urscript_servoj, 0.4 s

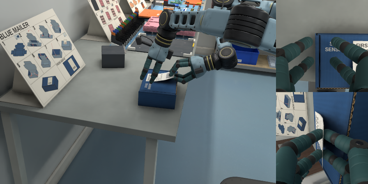R joints 95 18 -119 120 -164 88 117, 509 -15 91, 91 5 -40, -40 -2 -92, 0, tips 19 -4 131, 19 7 130, -19 6 130, -19 -5 129. L joints 112 23 -115 83 -84 67 -29, 592 101 124, 31 1 -95, 5 -100 1, 27, tips 19 21 131, 19 -22 131, -19 -21 131, -19 21 131. Torso joints 618. Base. Camera 445 1103 592, 16 -87 -47, -98 -20 4
servoj([1.6625, 0.3135, -2.0716, 2.0945, -2.8663, 1.5399, 2.0491]) # right
rq_move(255) # right
set_thumb([0.019, -0.004, 0.131]) # right
set_index([0.019, 0.007, 0.130]) # right
set_middle([-0.019, 0.006, 0.130]) # right
set_ring([-0.019, -0.005, 0.129]) # right
servoj([1.9493, 0.4033, -2.0127, 1.4434, -1.4606, 1.1746, -0.5131]) # left
rq_move(194) # left
set_thumb([0.019, 0.021, 0.131]) # left
set_index([0.019, -0.022, 0.131]) # left
set_middle([-0.019, -0.021, 0.131]) # left
set_ring([-0.019, 0.021, 0.131]) # left
set_torso([0.618])
set_base([0.000, 0.000, 0.0000])

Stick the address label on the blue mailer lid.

servoj([1.6593, 0.3097, -2.0772, 2.0906, -2.8687, 1.5388, 2.0535]) # right
set_thumb([0.019, 0.006, 0.126]) # right
set_index([0.019, -0.006, 0.123]) # right
set_middle([-0.019, -0.006, 0.124]) # right
set_ring([-0.019, 0.005, 0.124]) # right
servoj([1.9465, 0.4031, -2.0147, 1.4443, -1.4632, 1.1710, -0.5111]) # left
set_ring([-0.019, 0.022, 0.131]) # left
set_torso([0.620])
set_base([0.000, 0.000, -0.0002])
